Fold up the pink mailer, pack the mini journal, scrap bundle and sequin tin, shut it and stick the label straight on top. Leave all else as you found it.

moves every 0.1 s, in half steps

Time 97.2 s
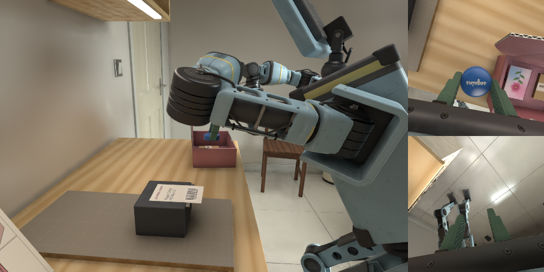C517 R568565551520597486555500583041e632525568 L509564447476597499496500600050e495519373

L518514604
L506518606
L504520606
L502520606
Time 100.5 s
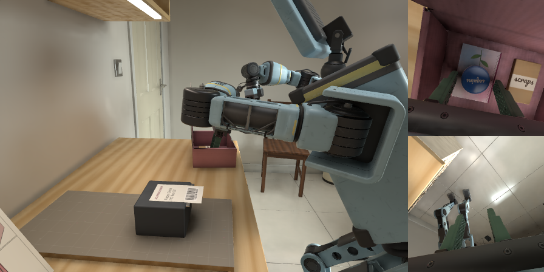C517 R568565551521597486555500583041e632525568 L511586482476597499496500600064e498531410

L508404496e504448496
L516410490e506448492
L534422477e506452490
L549442467
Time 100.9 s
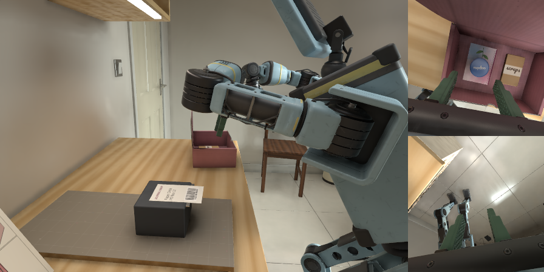C517 R568565551521597486555500583041e632525568 L514570479476597499496500600064e500520408

L536466477
L514488490
hold
hold
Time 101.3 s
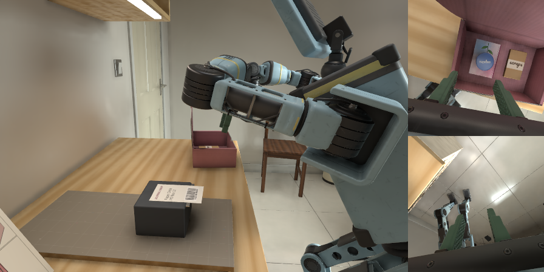C517 R568565551520597486555500583041e632525568 L519565476476597499496500600064e500518407

hold
hold
hold
L500502502
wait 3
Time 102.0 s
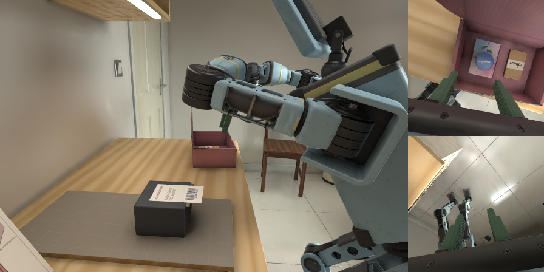C517 R568565551520597486555500583041e632525568 L519566476476597499496500600064e500518408

B500499502
B500495507
B501489515
B502484523
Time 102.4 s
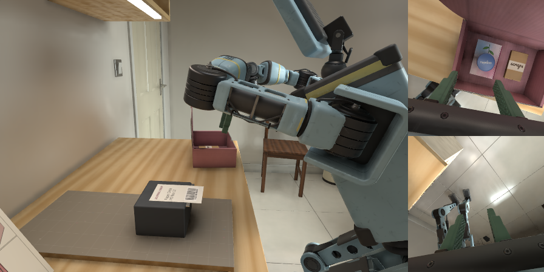C517 R565565551521597487553500585041e630525570 L519565476476597498493500600064e501518407

B503479530
B504475537
B504471542
B505468547
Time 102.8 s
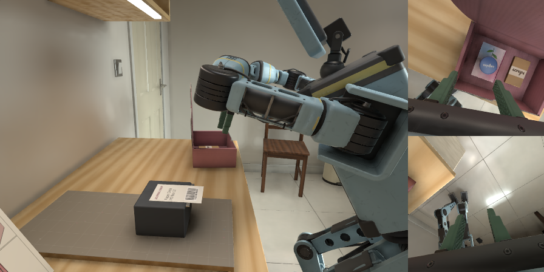C517 R557565554522597489544500590041e619525579 L518566474476597496484500599064e508518403

B505466550
B506464553
L500500500 B506464553
B506464553
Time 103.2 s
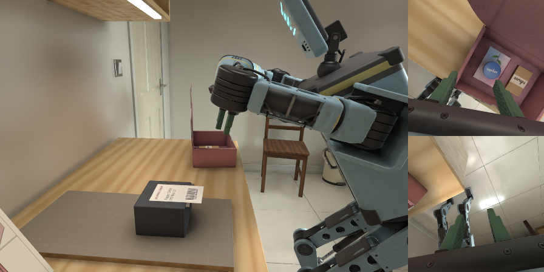C517 R542565556524597493528500596041e600525590 L518566471477597492467500594064e518518399

B505465552
B505466550
B505469546
B504472540
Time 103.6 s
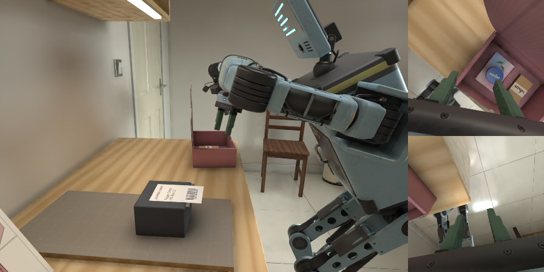C517 R529565556524597496514500599041e581525598 L518565468478597489453500588064e529518397

B503476534
B503481528
B502486521
B501491513
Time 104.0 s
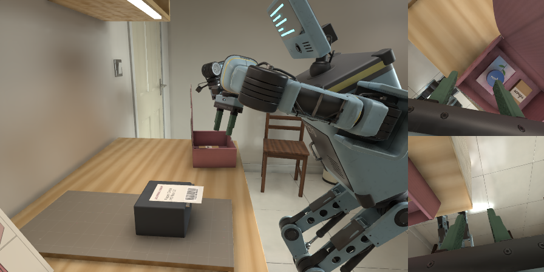C517 R522565555525597498506500600041e570525602 L518566466479597487447500585064e535518397

hold
hold
hold
hold
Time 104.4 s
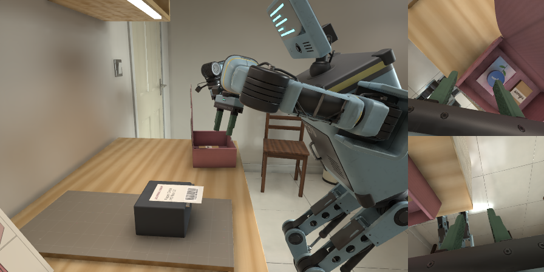C517 R522565555525597498506500600041e569525602 L518565466479597487446500584064e536518397

hold
R480478488492488506500 L478472494504516500500
R463454471484478512506 L456442485510530500500
R455444463482472514500 L448430479512536498500
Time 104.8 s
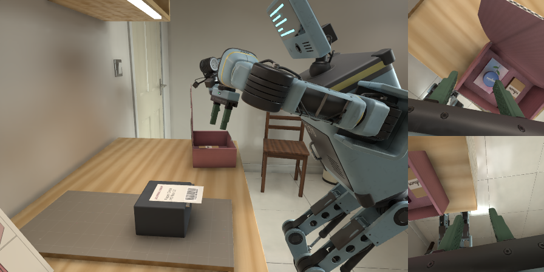C517 R518560552521598495498506600046e567523600 L513559465478597492456497590064e537517394

R455448465482472514500 L450436481512538498500
R455450467482472514500 L454442485512538500500
R455454467482474514506 L458450487510538500500
R455460465482474514500 L464460487510538500500
